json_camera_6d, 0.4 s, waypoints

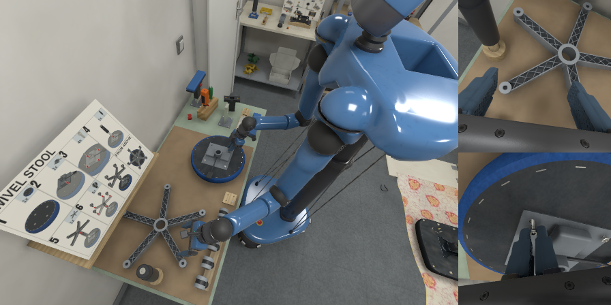R 9 -27 1274, -42 57 71, 21 82 -53, 9. L -181 350 846, -70 41 59, 1 -82 57, 94. Base. Camera 1129, 7 -57 -82
{"right": {"position": [0.009, -0.027, 1.274], "rotation": [0.882, 0.078, 0.465, 0.208, 0.821, -0.531], "gripper": 0.009}, "left": {"position": [-0.181, 0.350, 0.846], "rotation": [-0.718, -0.401, -0.569, 0.007, -0.821, 0.570], "gripper": 0.094}, "base": [0.000, 0.000, 0.000]}

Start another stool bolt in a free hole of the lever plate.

{"right": {"position": [0.010, -0.029, 1.273], "rotation": [0.888, 0.075, 0.454, 0.210, 0.812, -0.545], "gripper": 0.000}, "left": {"position": [-0.182, 0.349, 0.846], "rotation": [-0.719, -0.401, -0.568, 0.007, -0.821, 0.571], "gripper": 0.094}, "base": [0.000, 0.000, -0.001]}
